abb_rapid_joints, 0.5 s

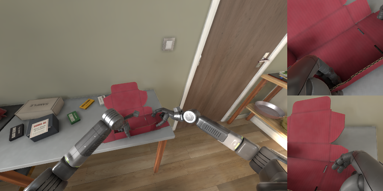R joints 24 54 -35 99 81 -34 29, 491 -204 839, 1 72 -69, 100 2 3, 61, tips 16 9 125, 24 84 125, 6 85 125, -10 40 66, -21 39 59. L joints 43 11 -52 96 30 -92 60, 446 -22 814, -31 -20 -93, -95 3 31, 0, tips 15 -33 124, 23 -47 123, 5 -46 121, -10 -43 56, -22 -42 51. Torso joints 289. Base. Head -14 37. Camera 95 -22 1390, 75 -19 -63, -24 -97 1
T_ROB_R: MoveAbsJ [23.8,53.7,-35.0,99.2,80.5,-33.9,28.6], vmax, fine, tool0;
T_ROB_R: g_MoveTo 60.6;
T_ROB_R: Set_thumb [15.5,9.0,124.6];
T_ROB_R: Set_index [23.6,84.1,125.4];
T_ROB_R: Set_middle [6.0,85.0,124.9];
T_ROB_R: Set_ring [-9.6,39.9,65.7];
T_ROB_R: Set_little [-21.1,38.7,59.3];
T_ROB_L: MoveAbsJ [42.9,11.2,-51.8,96.3,29.7,-92.0,59.7], vmax, fine, tool0;
T_ROB_L: g_MoveTo 0.0;
T_ROB_L: Set_thumb [14.6,-33.0,123.9];
T_ROB_L: Set_index [22.5,-46.5,123.4];
T_ROB_L: Set_middle [5.3,-46.3,121.2];
T_ROB_L: Set_ring [-10.1,-43.0,55.9];
T_ROB_L: Set_little [-22.1,-41.9,50.8];
Set_torso [288.7];
Set_base [0.0,0.0,0.0];
Set_head [-13.7,36.9];

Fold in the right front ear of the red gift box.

T_ROB_R: MoveAbsJ [30.4,43.7,-40.4,94.2,68.7,-35.2,36.2], vmax, fine, tool0;
T_ROB_R: g_MoveTo 62.2;
T_ROB_R: Set_thumb [14.5,6.3,124.6];
T_ROB_R: Set_index [23.6,83.9,125.4];
T_ROB_R: Set_middle [6.0,84.7,124.9];
T_ROB_R: Set_ring [-9.6,40.1,66.4];
T_ROB_R: Set_little [-21.2,39.1,59.8];
T_ROB_L: MoveAbsJ [42.0,11.4,-52.4,95.5,29.4,-91.4,59.6], vmax, fine, tool0;
T_ROB_L: Set_thumb [16.7,-51.5,118.0];
T_ROB_L: Set_index [21.6,-43.2,122.0];
T_ROB_L: Set_middle [5.4,-43.9,120.5];
T_ROB_L: Set_ring [-10.4,-42.4,56.1];
T_ROB_L: Set_little [-21.7,-41.9,50.7];
Set_torso [287.6];
Set_base [0.0,0.2,0.0];
